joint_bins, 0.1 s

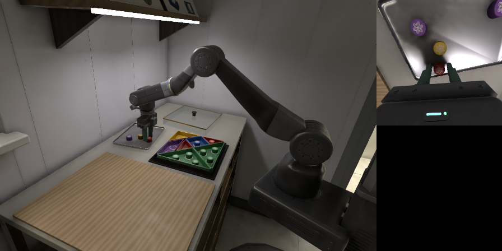R joints -20 67 47 0 66 -3, 726 176 27, 0 0 -100, 39 -92 0, 39. Torso joints 469. Base. Camera -76 727 548, 63 -66 -42, -71 -71 6

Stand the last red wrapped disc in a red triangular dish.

128 128 128 128 128 128 58 128 128 128 128
